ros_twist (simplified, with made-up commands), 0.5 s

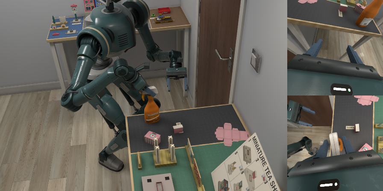R 408 -293 182, 40 46 -79, 75 -66 0, 45. L 435 -43 38, 40 -77 -50, -88 -47 0, 80. Base. Camera 1005 -1358 1060, -41 69 -59, 88 47 -6

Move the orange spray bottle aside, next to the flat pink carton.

right_twist: {linear: {x: 0.000, y: 0.000, z: 0.000}, angular: {x: 0.00, y: 0.00, z: 0.00}}
right_gripper: {position: 0.036}
left_twist: {linear: {x: 0.000, y: 0.000, z: 0.000}, angular: {x: 0.00, y: 0.00, z: 0.00}}
left_gripper: {position: 0.080}
cmd_vel: {linear: {x: 0.000, y: 0.000}, angular: {z: 0.000}}
